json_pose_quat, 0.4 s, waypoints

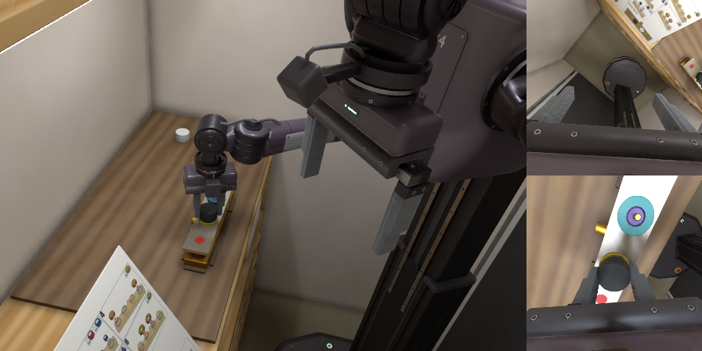R 369 -229 106, 0 0 -100, -100 6 0, 40. L 352 231 531, 0 0 -100, 19 -98 0, 110. Base. Camera 564 512 809, -31 -73 -61, -94 31 11
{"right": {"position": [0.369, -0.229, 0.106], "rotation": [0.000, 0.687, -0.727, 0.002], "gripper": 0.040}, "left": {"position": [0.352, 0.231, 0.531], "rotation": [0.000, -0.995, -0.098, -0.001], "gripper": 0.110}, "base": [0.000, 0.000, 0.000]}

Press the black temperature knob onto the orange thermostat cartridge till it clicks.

{"right": {"position": [0.369, -0.229, 0.108], "rotation": [-0.002, 0.687, -0.727, 0.001], "gripper": 0.029}, "left": {"position": [0.355, 0.230, 0.531], "rotation": [-0.002, -0.995, -0.098, -0.002]}}
